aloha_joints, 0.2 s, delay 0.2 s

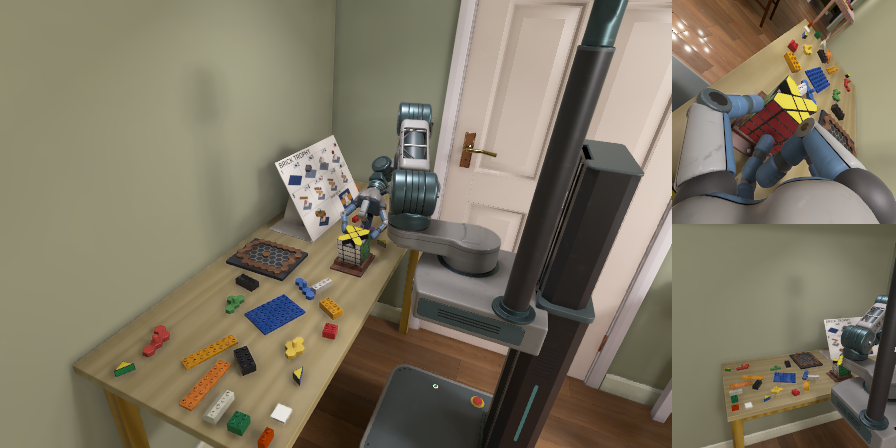R joints -7 79 52 102 -64 74 -17, 398 -84 98, -2 85 -52, 100 2 -1, 75, tips 0 -48 156, -23 0 98, 0 46 158, -34 0 157. Torso joints 577. Base. Camera 29 945 701, 35 -81 -47, -91 -42 4
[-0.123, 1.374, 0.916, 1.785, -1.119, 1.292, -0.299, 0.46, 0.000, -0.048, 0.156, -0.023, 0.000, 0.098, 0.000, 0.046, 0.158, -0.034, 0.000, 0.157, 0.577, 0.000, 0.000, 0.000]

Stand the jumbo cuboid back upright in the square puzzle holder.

[-0.082, 1.341, 0.943, 1.787, -1.151, 1.293, -0.286, 0.36, 0.000, -0.043, 0.156, -0.023, 0.000, 0.098, 0.000, 0.029, 0.153, -0.035, 0.000, 0.158, 0.577, 0.000, 0.000, 0.000]
